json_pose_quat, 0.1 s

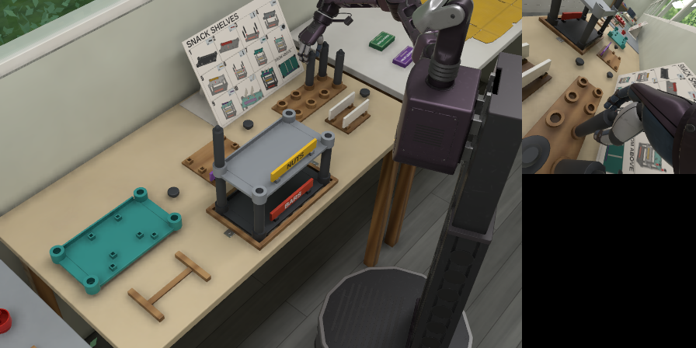R 475 -448 133, 0 0 -100, 48 87 0, 40, tips 12 13 104, 20 65 105, 6 66 106, -8 34 55, -18 33 50. Base. Camera 29 1295 1405, 23 -66 -71, -94 -34 1
{"arm": {"position": [0.475, -0.448, 0.133], "rotation": [0.002, -0.250, -0.968, -0.001], "gripper": 0.040, "thumb": [0.012, 0.013, 0.104], "index": [0.020, 0.065, 0.105], "middle": [0.006, 0.066, 0.106], "ring": [-0.008, 0.034, 0.055], "little": [-0.018, 0.033, 0.050]}, "base": [0.000, 0.000, 0.000]}

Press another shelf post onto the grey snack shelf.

{"arm": {"position": [0.476, -0.448, 0.122], "rotation": [0.001, -0.250, -0.968, -0.001], "index": [0.020, 0.066, 0.105], "ring": [-0.009, 0.034, 0.055], "little": [-0.018, 0.032, 0.050]}}
